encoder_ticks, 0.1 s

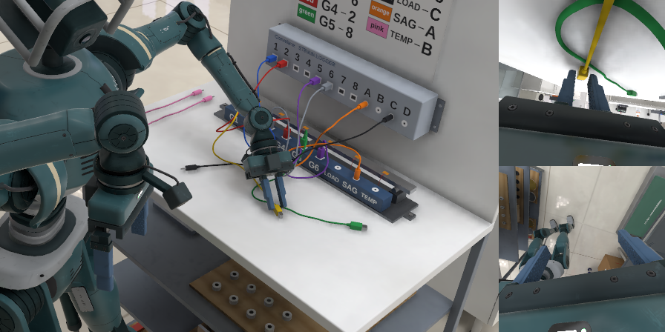R joints 7 123 20 109 -49 102 -153, 312 -366 412, 0 0 -100, 0 -100 0, 110. L joints 75 83 -114 103 145 -23 -88, 417 330 22, 43 -60 -68, 82 58 1, 21. Torso joints 485. Base. Camera 611 -1077 1090, -16 81 -56, 97 25 8
2130,3442,2279,3289,1487,3211,312,110,2900,2990,753,3217,3698,1785,1051,21,485,0,0,2048

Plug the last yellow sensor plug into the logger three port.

2130,3442,2279,3289,1487,3211,312,110,2886,2983,758,3209,3717,1790,1030,21,485,0,0,2048
